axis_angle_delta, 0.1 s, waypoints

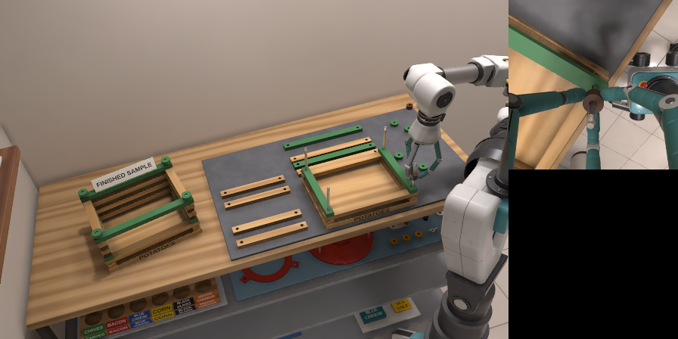R 290 -231 127, 7 3 -100, -85 53 -4, 18, tips 0 -16 199, 13 8 199, -13 8 199. Base. Camera -151 800 1144, 55 -50 -66, -74 -67 -11

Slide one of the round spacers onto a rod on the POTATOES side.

position: 0.0 0.0 -3.4; rotation: 0.22 -0.98 0.04 0.2; gripper: 0.4; thumb: 0.0 0.8 -0.2; index: -1.2 -0.7 -0.4; middle: 1.1 -0.6 -0.4
base: 0.0 0.1 0.0
